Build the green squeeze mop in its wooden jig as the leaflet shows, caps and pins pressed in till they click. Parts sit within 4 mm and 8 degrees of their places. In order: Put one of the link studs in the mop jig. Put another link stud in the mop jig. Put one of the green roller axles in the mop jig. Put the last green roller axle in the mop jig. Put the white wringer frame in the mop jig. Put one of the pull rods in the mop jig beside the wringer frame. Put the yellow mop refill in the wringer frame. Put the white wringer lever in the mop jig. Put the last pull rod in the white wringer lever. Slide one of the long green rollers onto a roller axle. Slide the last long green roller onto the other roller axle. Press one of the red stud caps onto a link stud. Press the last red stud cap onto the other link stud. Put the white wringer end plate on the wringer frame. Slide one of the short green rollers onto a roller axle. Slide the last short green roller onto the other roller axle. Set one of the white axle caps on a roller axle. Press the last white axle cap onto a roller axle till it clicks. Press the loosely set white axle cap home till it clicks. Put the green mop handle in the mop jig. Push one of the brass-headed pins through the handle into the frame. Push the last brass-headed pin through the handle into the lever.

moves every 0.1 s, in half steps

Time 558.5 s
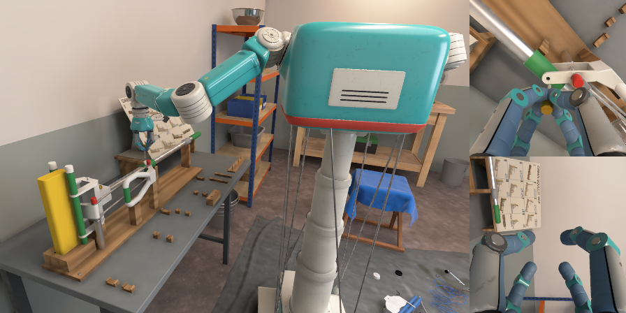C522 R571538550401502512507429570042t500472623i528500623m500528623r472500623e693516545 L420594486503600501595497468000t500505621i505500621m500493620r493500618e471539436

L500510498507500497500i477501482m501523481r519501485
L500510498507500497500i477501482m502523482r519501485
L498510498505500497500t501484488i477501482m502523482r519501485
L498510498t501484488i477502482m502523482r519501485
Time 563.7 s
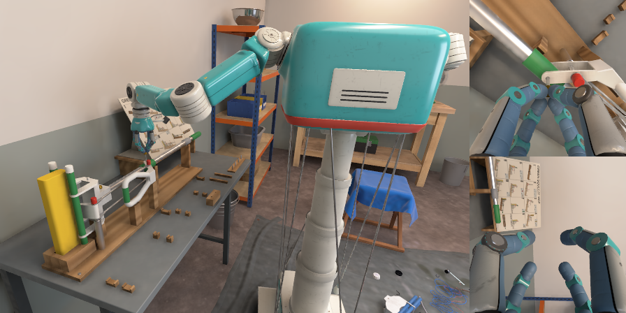C522 R571538550401502512507429570042t500472623i528500623m500528623r472500623e693516545 L419595486502600497595498468006t500510623i509500624m500490623r491500623e471538437

Lt500496500i494500500m500505500r506500500
Lt500494499m500506499
L500504498t500495498i494500497m500506497r506500497
L500508498t500493497i491500495m500508496r509500495
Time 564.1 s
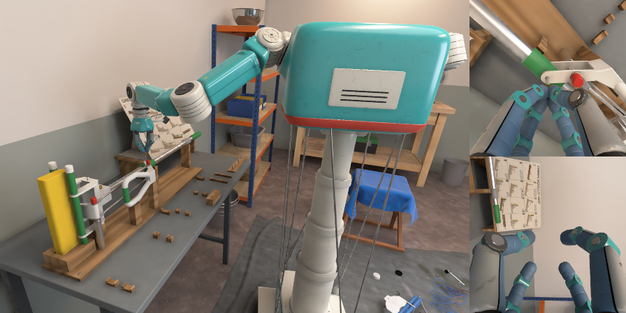C522 R571538550401502512507429570042t500472623i528500623m500528623r472500623e693516545 L419595486502600497595498468002t500508624i507500625m500492625r493500625e471538437

L500512498i491500495m500509496r509500495
L498514498m500508496
L499516496
L501520496t500491495i487500493m500511493r512500493
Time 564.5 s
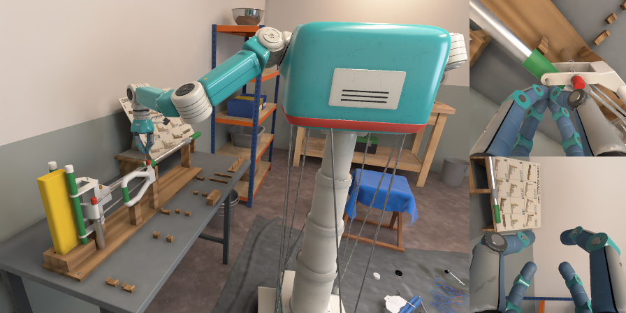C522 R572538550401502512507429570042t500472623i528500623m500528623r472500623e693516545 L419597486501600497595498468001t500507624i507500625m500493624r493500625e471539437

L500518498
L501518496m500511494
L501522496t500492496
L499526496
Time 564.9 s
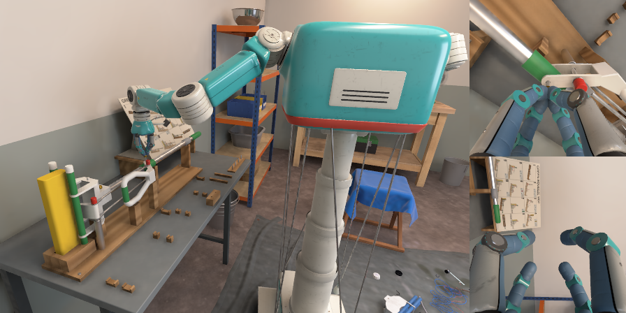C522 R572538550401502512507429570042t500472623i528500623m500528623r472500623e693516545 L419598486501600498595499468000t500507624i507500624m500493624r493500624e471540438

L501528494498500498500
L501532494
L501528494
R497496495 L501524494
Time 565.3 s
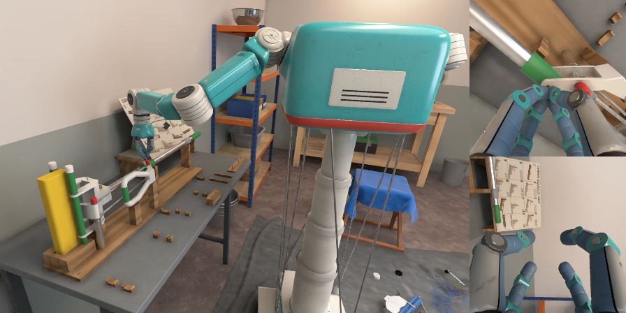C522 R572538550401502512507429570042t500472623i528500623m500528623r472500623e693516545 L419601486501600497595498468000t500507624i506500624m500493624r493500624e471541438

L501524494
L501526494
L501524496
L501524494
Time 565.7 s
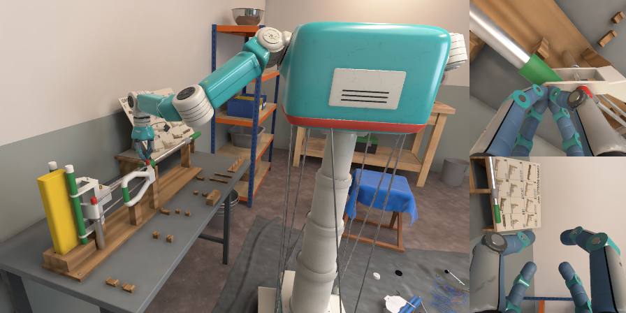C522 R572538550401502512507429570042t500472623i528500623m500528623r472500623e693516544 L419603486501600497595498468000t500507624i506500624m500493624r493500624e471542439

L503528494
L503530494
hold
Li488500494
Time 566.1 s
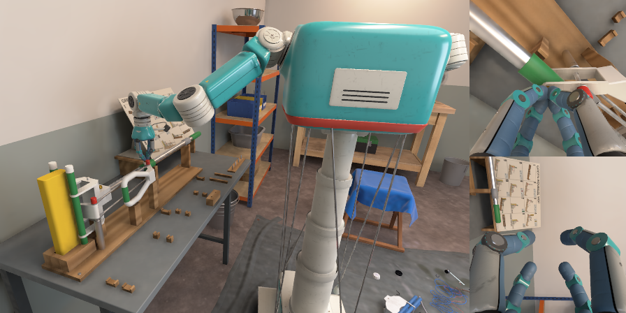C522 R572538550401502512507429570042t500472623i528500623m500528623r472500623e693516544 L419603486500600497595499467000t500506624i506500624m500493624r493500624e471542439

hold
L503526494r513500494
L503508494t500500498i497500497m500503497r504500497
L501484496t500516500i515500500m500485500r486500500
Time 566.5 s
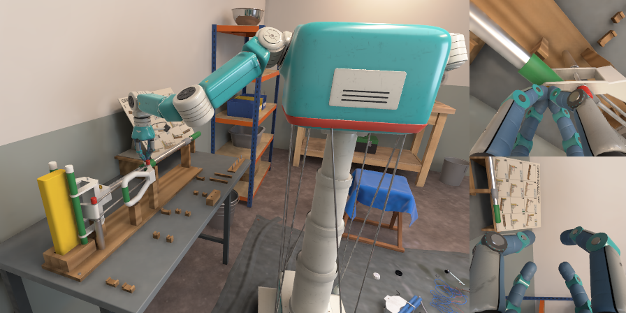C522 R572539550401502512507429570042t500472623i528500623m500528623r472500623e693516544 L419603486501600497595498468001t500507624i507500624m500493624r493500624e471542439

L500448498t500526499i528500499m500472499r472500499
L506418501t500526500i529500500m500472500r471500500
L542436514t500518500
L582472531t500508500
